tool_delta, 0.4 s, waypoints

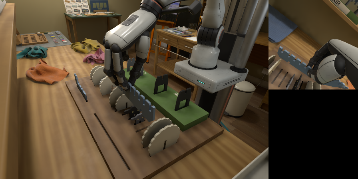R -14 231 420, -1 100 -1, -85 -1 -52, 0, tips 21 55 176, 33 77 178, 8 76 178, -14 59 80, -31 59 73. Camera 405, 1 52 85, 100 -3 0

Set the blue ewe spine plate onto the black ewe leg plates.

R490405465502500500501t502517495i499492497m500492496r499501499l501500500
